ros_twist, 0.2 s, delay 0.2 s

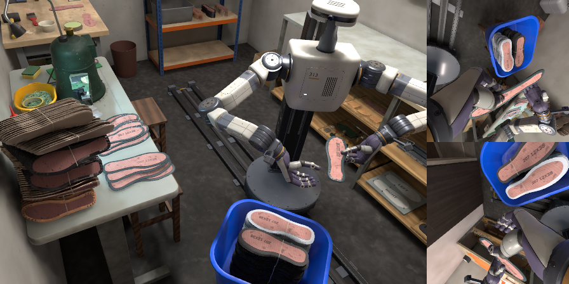R 601 -99 915, 11 99 0, 20 -2 -98, 47, tips 15 16 124, 21 78 126, 4 78 125, -13 78 122, -28 80 109. L 486 31 917, 13 -99 -2, -15 -4 99, 0, tips 15 -37 124, 21 -52 126, 4 -50 126, -13 -47 121, -28 -49 109. Base. Camera 1386 -457 1706, -76 1 -65, -4 100 6

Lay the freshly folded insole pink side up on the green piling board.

right_twist: {linear: {x: 0.004, y: 0.014, z: 0.000}, angular: {x: -0.02, y: 0.04, z: 0.28}}
right_gripper: {position: 0.037}
right_thumb: {thumb_x: -0.001, thumb_y: 0.023, thumb_z: -0.001}
right_index: {index_x: 0.000, index_y: -0.031, index_z: 0.000}
right_middle: {middle_x: 0.000, middle_y: -0.024, middle_z: 0.000}
right_ring: {ring_x: 0.000, ring_y: -0.027, ring_z: 0.000}
right_little: {little_x: 0.001, little_y: -0.019, little_z: 0.001}
left_twist: {linear: {x: 0.000, y: 0.000, z: 0.000}, angular: {x: 0.00, y: 0.00, z: 0.00}}
left_gripper: {position: 0.000}
left_thumb: {thumb_x: 0.000, thumb_y: 0.000, thumb_z: 0.000}
left_index: {index_x: 0.000, index_y: 0.000, index_z: 0.000}
left_middle: {middle_x: -0.001, middle_y: 0.005, middle_z: -0.006}
left_ring: {ring_x: 0.000, ring_y: 0.000, ring_z: 0.000}
left_little: {little_x: 0.000, little_y: 0.000, little_z: 0.000}
cmd_vel: {linear: {x: 0.000, y: 0.000}, angular: {z: 0.00}}
